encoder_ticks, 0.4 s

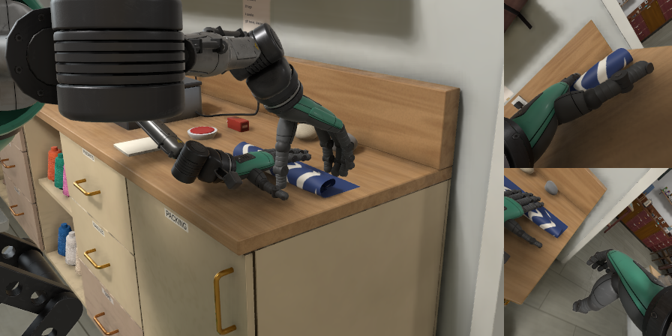R joints -34 97 36 128 61 -57 54, 471 -300 923, 0 -1 -100, 100 -1 0, 83, tips 15 -2 124, 21 96 125, 4 95 125, -12 96 122, -28 95 107. L joints 81 9 -114 80 -1 -69 113, 607 -51 769, 53 0 -85, -85 3 -53, 96, tips 123 -19 42, 27 -144 96, 4 -153 102, -17 -145 97, -39 -124 84. Torso joints 225. Base. Camera -61 -914 1232, 54 77 -35, 81 -58 -3
1665,3156,2457,3499,2743,1402,2657,83,15,-2,124,21,96,125,4,95,125,-12,96,122,-28,95,107,2968,2152,755,2954,2039,1264,3328,96,123,-19,42,27,-144,96,4,-153,102,-17,-145,97,-39,-124,84,225,0,0,2048

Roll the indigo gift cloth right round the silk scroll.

1665,3155,2457,3500,2743,1402,2657,83,15,-2,124,21,95,125,4,96,125,-12,97,122,-27,94,107,2968,2101,775,2787,2065,1387,3303,96,124,-18,42,27,-144,97,4,-153,102,-17,-145,97,-39,-123,85,225,0,0,2048
